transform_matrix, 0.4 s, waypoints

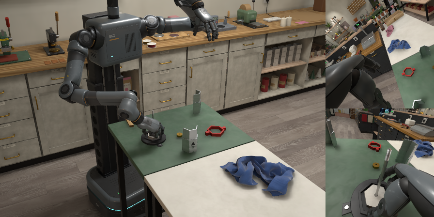R 561 -131 36, -29 30 -91, 78 63 -4, 43, tips 17 5 123, 27 85 125, 6 44 72, -13 40 65. L 500 247 440, 0 0 -100, -100 0 0, 96, tips 17 13 122, 29 -106 123, 6 -107 125, -18 -107 121. Base. Camera 1707 -999 923, -69 56 -46, 63 77 -1
right matrix: -0.559 0.777 -0.290 0.561 0.718 0.628 0.300 -0.131 0.415 -0.040 -0.909 0.036; gripper: 0.043; thumb: 0.017 0.005 0.123; index: 0.027 0.085 0.125; middle: 0.006 0.044 0.072; ring: -0.013 0.040 0.065
left matrix: 0.000 -1.000 0.000 0.500 -1.000 0.000 0.000 0.247 0.000 0.000 -1.000 0.440; gripper: 0.096; thumb: 0.017 0.013 0.122; index: 0.029 -0.106 0.123; middle: 0.006 -0.107 0.125; ring: -0.018 -0.107 0.121
base: 0.000 0.000 0.000

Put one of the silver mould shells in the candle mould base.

right matrix: -0.559 0.777 -0.289 0.561 0.718 0.628 0.300 -0.132 0.414 -0.040 -0.909 0.179; gripper: 0.041; thumb: 0.017 0.007 0.123; index: 0.026 0.084 0.125; middle: 0.006 0.044 0.075; ring: -0.013 0.041 0.066
